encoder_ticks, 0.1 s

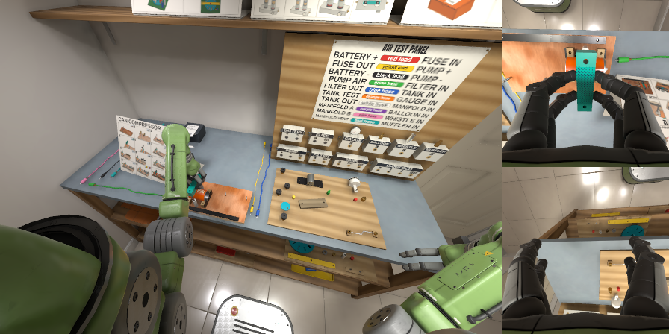R joints 47 -24 82 63 117 152 -18, 358 -493 149, 8 -9 -99, 4 100 -9, 126, tips 18 -74 147, 18 74 147, -18 74 147, -18 -74 147. L joints 21 -7 78 44 64 -152 -48, 495 358 139, 0 0 -100, 1 100 0, 21, tips 19 18 146, 18 -19 146, -18 -19 146, -18 18 146. Torso joints 757. Base. Camera 110 17 742, 65 15 -74, 23 -97 0
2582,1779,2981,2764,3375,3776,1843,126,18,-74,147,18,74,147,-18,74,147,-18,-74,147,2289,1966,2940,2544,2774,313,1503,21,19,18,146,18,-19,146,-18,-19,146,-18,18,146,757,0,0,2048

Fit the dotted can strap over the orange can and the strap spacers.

2582,1779,2981,2764,3375,3776,1843,126,18,-74,147,18,74,147,-18,74,147,-18,-74,147,2290,1966,2936,2547,2771,316,1499,6,19,8,142,18,-4,140,-18,-2,141,-18,3,140,757,0,0,2048
